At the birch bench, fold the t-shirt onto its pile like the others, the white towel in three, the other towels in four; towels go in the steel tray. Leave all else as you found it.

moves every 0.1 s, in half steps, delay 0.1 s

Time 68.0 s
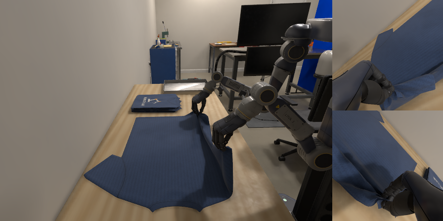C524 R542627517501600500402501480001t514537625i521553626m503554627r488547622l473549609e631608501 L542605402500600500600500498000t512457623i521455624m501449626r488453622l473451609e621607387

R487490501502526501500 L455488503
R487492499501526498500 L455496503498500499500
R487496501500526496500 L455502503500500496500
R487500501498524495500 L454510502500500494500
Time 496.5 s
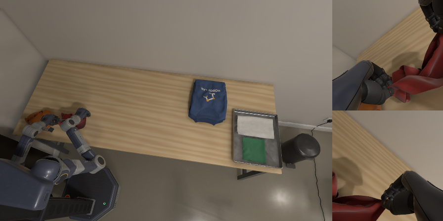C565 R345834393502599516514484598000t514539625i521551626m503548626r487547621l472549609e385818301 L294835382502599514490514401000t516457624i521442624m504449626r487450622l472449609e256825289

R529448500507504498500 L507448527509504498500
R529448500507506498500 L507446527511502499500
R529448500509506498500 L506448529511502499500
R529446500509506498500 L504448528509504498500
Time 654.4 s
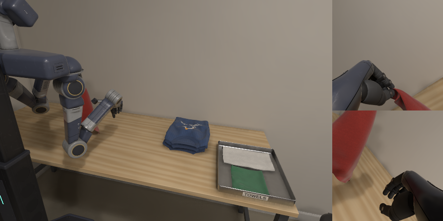C523 R423630529495596527479473594018t515530624i521564625m504564625r487564622l472565609e394638451 L366580555516581556477559422000t516462625i521449626m505454625r488453622l473451610e313617528

hold
L498498514498514502500
L494498531495528505500
L491498537493534505500
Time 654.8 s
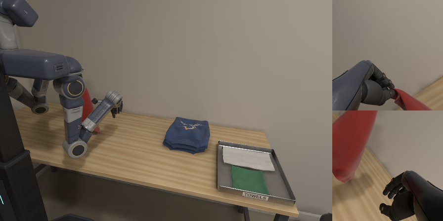C523 R423630528495596527479473594018t515530624i521564625m504564625r487564622l472565609e394638451 L366580558520583553468556424000t516462625i521449626m505454625r488453622l473451610e309618528

L494498535493534505500
L494498535493534505500
L496496536493534503500
L496496536493532503500
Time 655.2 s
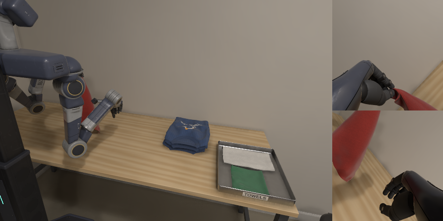C523 R423630529495596527479473594018t515530624i521564625m504564625r487564622l472565609e394638451 L365580566529586541447551432000t515462625i521449626m505454625r488453622l473451610e302618529

L496496536493532505500
L496496536495534505500
L496498536495534503500
L496500532493532503500
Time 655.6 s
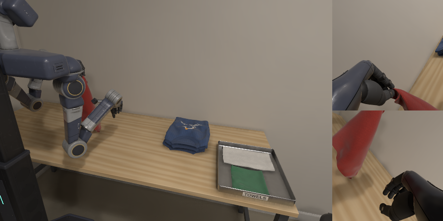C523 R423630529495596527479473594018t515530624i521564625m504564625r487564622l472565609e394638451 L364580574535589529430545445000t515462625i521449626m505454625r488453622l473451610e297615533

L497500530495532505500
L497502528497534508500
L497504526499534508500
L499504526499532508500
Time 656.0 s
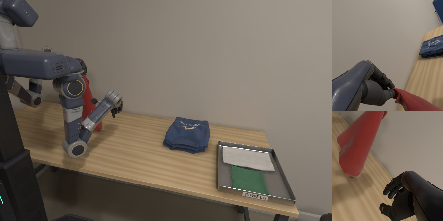C523 R423630529495596527479473594018t515530624i521564625m504564625r487564622l472565609e394638451 L364580581536592517416540463000t515462625i521449626m505454625r488453622l473451610e295610537

L499504526499532508500
L498506524499532508500
L498506524499532508500
L500506524499532508500
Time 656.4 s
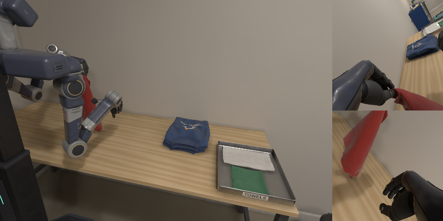C523 R423630529495596527479473594018t515530624i521564625m504564625r487564622l472565609e394638450 L364582586533594507407534485000t515462625i521449626m505454625r488453622l473451610e295603543

L500506524499532508500
L498510520499534508500
L498516512499532508500
L496528497499520508500
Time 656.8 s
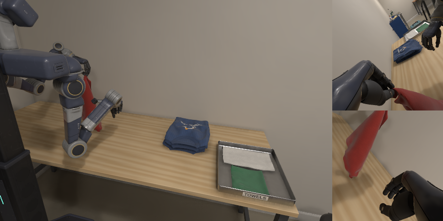C523 R423630529495596527479473594018t515530624i521564625m504564625r487564622l472565609e393638450 L363585591528596498404528508000t515461625i521449626m505455624r488453622l473451610e298594547

L494542487501510506500
L492552478501504506500
L491558472501504506500
L492560468501504506500e484542477
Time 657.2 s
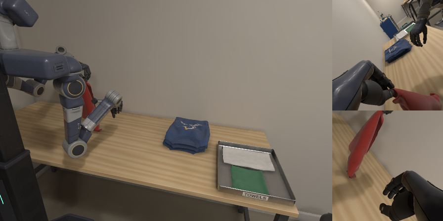C523 R423630528495596527479473594018t515530624i521564625m504564625r487564622l472565609e393638450 L362596587523597497404523514000t515461625i521449626m505456624r488453622l473451610e296600544

L492560466501504506500
L491560462
L490560455499502504500
L488560451499500504500
